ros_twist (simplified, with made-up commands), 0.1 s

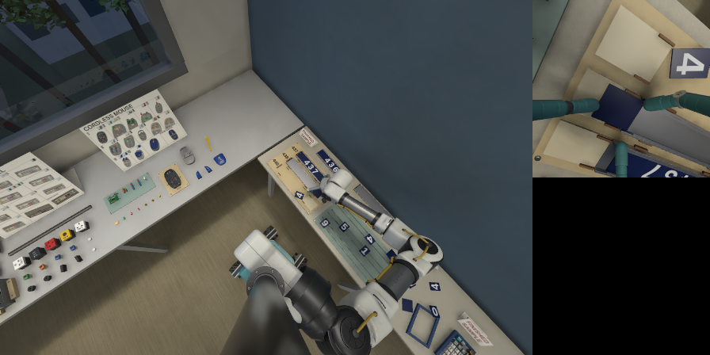R 477 79 6, 3 19 -98, 16 97 19, 60, tips 0 -36 183, 31 18 184, -31 18 183. Base. Camera 20 33 1145, 26 25 -93, 69 -72 0

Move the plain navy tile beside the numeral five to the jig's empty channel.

twist: {linear: {x: 0.011, y: 0.078, z: 0.001}, angular: {x: 0.00, y: 0.00, z: 0.00}}
gripper: {position: 0.060}
thumb: {thumb_x: 0.000, thumb_y: 0.000, thumb_z: 0.000}
index: {index_x: 0.000, index_y: 0.000, index_z: 0.000}
middle: {middle_x: 0.000, middle_y: 0.000, middle_z: 0.000}
cmd_vel: {linear: {x: 0.000, y: 0.000}, angular: {z: 0.00}}
